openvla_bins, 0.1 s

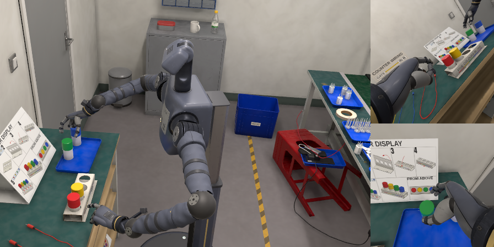R -602 48 2082, -28 96 -4, -93 -26 28, 72, tips 15 3 125, 24 90 126, 6 90 126, -10 40 66, -22 39 60. L -359 391 1628, -58 47 67, 64 77 1, 0, tips 33 -78 94, 29 -110 121, 5 -40 64, -10 -38 59, -22 -37 54. Base. Camera 1342, 7 -84 -53

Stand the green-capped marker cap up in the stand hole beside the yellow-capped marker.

127 135 130 128 128 128 190 128 128 128 128 128 128 128 128 128 128 128 128 128 128 128 128 128 128 128 128 128 0 128 128 128 128 128 128 128 128 128 128 128 128 128 128 128 128 128 128
